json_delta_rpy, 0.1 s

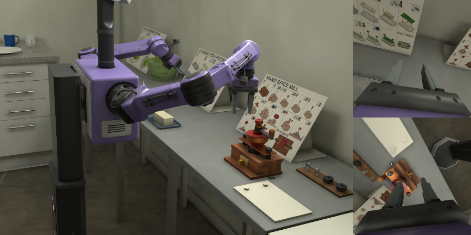R 486 -270 258, 1 1 -100, -94 34 0, 46. L 533 412 239, 73 10 -67, 14 -99 0, 52. Base. Camera -345 -1723 784, 35 88 -32, 93 -36 3

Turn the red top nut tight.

{"right": {"position": {"x": -2.4, "y": -0.8, "z": 0.8}}}
